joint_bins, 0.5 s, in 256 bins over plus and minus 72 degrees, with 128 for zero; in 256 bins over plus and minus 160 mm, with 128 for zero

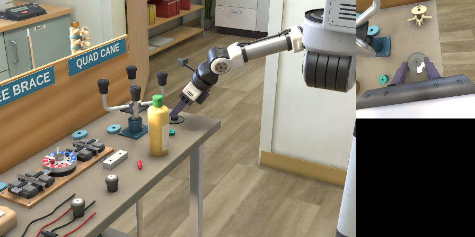R joints 83 91 -107 117 64 -41 -149, 749 -155 36, 58 15 -80, 24 -97 0, 44. Torso joints 621. Base. Camera -46 991 641, 52 -75 -41, -82 -57 -1

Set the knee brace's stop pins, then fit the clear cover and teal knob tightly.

126 126 126 125 125 129 128 103 128 128 128 128
